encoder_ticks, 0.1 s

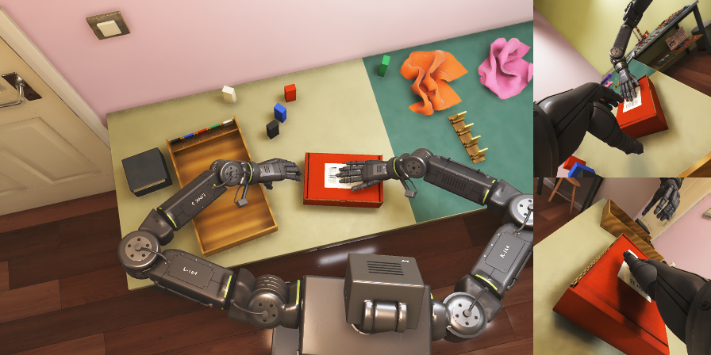R joints 83 41 -104 100 116 -37 -51, 463 -43 47, -1 14 -99, -1 99 14, 25, tips 47 87 62, 22 120 83, 4 129 85, -15 122 82, -34 103 72. L joints 120 79 -131 121 -43 37 121, 413 201 159, 5 -32 -95, -31 89 -32, 74, tips 13 4 104, 18 -82 106, 4 -83 105, -10 -83 103, -23 -83 88. Torso joints 640. Base. Camera 9 157 1448, 30 7 -95, 9 -100 -5
2990,2517,862,3189,3372,1628,1465,25,47,87,62,22,120,83,4,129,85,-15,122,82,-34,103,72,3412,2952,552,3430,1559,2468,3421,74,13,4,104,18,-82,106,4,-83,105,-10,-83,103,-23,-83,88,640,0,0,2048

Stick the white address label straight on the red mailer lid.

2977,2513,861,3178,3371,1634,1454,26,47,87,62,22,122,81,4,129,86,-15,121,82,-34,104,72,3471,3037,585,3496,1315,2587,3690,74,13,4,104,18,-82,106,4,-83,105,-10,-82,102,-23,-84,88,640,0,0,2048
